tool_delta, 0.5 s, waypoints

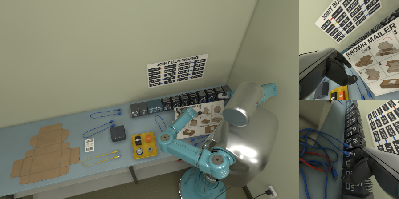R 600 1407 1110, 12 95 28, -93 1 37, 14, tips 14 26 124, 15 67 125, 6 43 74. L 187 1218 808, 0 100 0, 40 0 -92, 17, tips 15 -25 124, 15 -69 125, 7 -43 74. Base. Camera 1492, -4 78 63, 100 5 0

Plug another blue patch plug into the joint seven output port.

R496506512515496546500t500500500i500500500m500500500 L500499500500500500499t500500500i500500500m500500500 B500500500
